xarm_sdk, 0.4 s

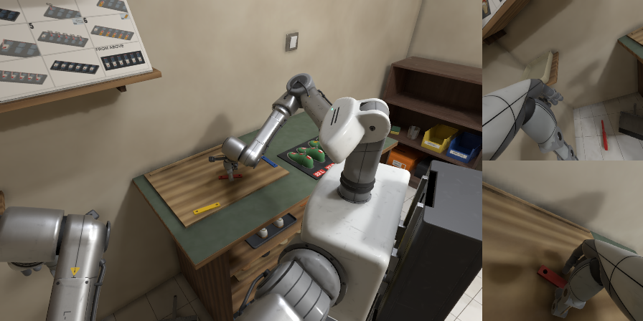R 591 -282 21, 0 0 -100, 64 -77 0, 18, tips 16 27 122, 18 75 124, 7 47 80, -11 43 72. L 521 430 249, 0 0 -100, -100 0 0, 104, tips 9 10 133, 25 -112 135, 7 -113 135, -11 -113 131. Base. Camera -2 511 761, 46 -69 -56, -84 -54 -3
right.set_servo_cartesian([590.7, -282.2, 20.6, -179.9, 0.1, 39.6])
right.set_gripper_position(146)
right.move_thumb(15.8, 26.8, 121.8)
right.move_index(17.6, 74.5, 123.8)
right.move_middle(6.7, 46.9, 79.9)
right.move_ring(-10.8, 43.3, 71.8)
left.set_servo_cartesian([521.1, 429.5, 249.2, 179.9, -0.1, -90.0])
left.set_gripper_position(850)
left.move_thumb(8.8, 9.9, 133.1)
left.move_index(24.9, -112.5, 134.8)
left.move_middle(6.5, -112.6, 135.3)
left.move_ring(-11.4, -113.3, 131.3)
base.move(0.0, 0.0, 0.0)

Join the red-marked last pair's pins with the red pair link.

right.set_servo_cartesian([590.6, -282.0, 16.5, -179.9, 0.0, 39.5])
right.set_gripper_position(121)
right.move_thumb(15.8, 29.8, 122.8)
right.move_index(17.6, 70.5, 123.8)
right.move_middle(6.6, 46.9, 79.8)
right.move_ring(-10.8, 43.5, 72.1)
left.set_servo_cartesian([520.7, 429.5, 249.4, 179.9, -0.1, -90.0])
base.move(0.0, 0.1, 0.0)
